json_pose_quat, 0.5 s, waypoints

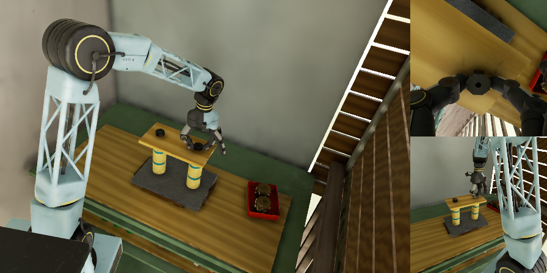R 569 -292 261, 0 1 -100, 22 -97 -1, 29, tips 0 -28 176, 30 95 176, 0 25 178, -30 94 176. Camera -345 -345 1062, 77 3 -64, 13 -98 12
{"arm": {"position": [0.569, -0.292, 0.261], "rotation": [0.004, -0.994, -0.112, 0.000], "gripper": 0.029, "thumb": [0.000, -0.028, 0.176], "index": [0.030, 0.095, 0.176], "middle": [0.000, 0.025, 0.178], "ring": [-0.030, 0.094, 0.176]}}

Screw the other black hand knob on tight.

{"arm": {"rotation": [0.004, -0.941, 0.338, 0.000], "gripper": 0.015, "thumb": [0.000, -0.013, 0.171], "index": [0.030, 0.096, 0.176], "middle": [0.000, 0.002, 0.170]}}
